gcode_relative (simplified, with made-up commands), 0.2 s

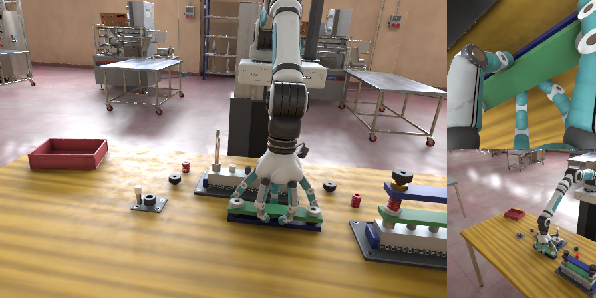R 737 4 31, 0 0 -100, 100 -6 0, 46, tips 0 -31 147, 93 -31 143, 17 25 147, -18 25 147, -95 -32 142. Camera 1343 -81 411, -93 -6 -37, -8 100 4

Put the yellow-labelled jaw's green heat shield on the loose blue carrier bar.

G91 G1 X-0.3 Y0.3 Z3.2 A0.0 B0.0 C0.0 S53.6
M100 (thumb) 0.0 -4.4 -0.1
M100 (index) -1.5 0.2 -0.2
M100 (middle) 2.5 3.1 0.0
M100 (ring) -2.4 4.7 0.1
M100 (little) -1.6 -0.2 -1.1
